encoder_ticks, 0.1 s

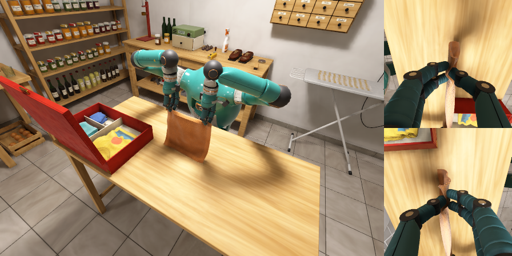R joints 148 48 -76 86 119 -104 -105, 469 -20 231, 0 0 -100, -100 -1 0, 0, tips 0 -10 146, 12 5 147, -12 7 146. L joints 146 71 -78 98 -60 106 63, 469 173 231, 0 0 -100, 100 0 0, 0, tips 0 9 146, 12 -6 146, -12 -5 147. Torso joints 327. Base. Camera 1073 424 714, -69 -37 -63, -51 86 5
3727,2589,1188,3022,3401,865,851,0,0,-10,146,12,5,147,-12,7,146,3711,2861,1159,3163,1368,3259,2768,0,0,9,146,12,-6,146,-12,-5,147,327,0,0,2048

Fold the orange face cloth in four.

3719,2603,1196,3074,3408,880,885,0,0,18,129,12,-16,135,-12,-15,135,3704,2880,1165,3215,1377,3243,2796,0,0,-20,128,12,15,135,-12,16,135,327,0,0,2048
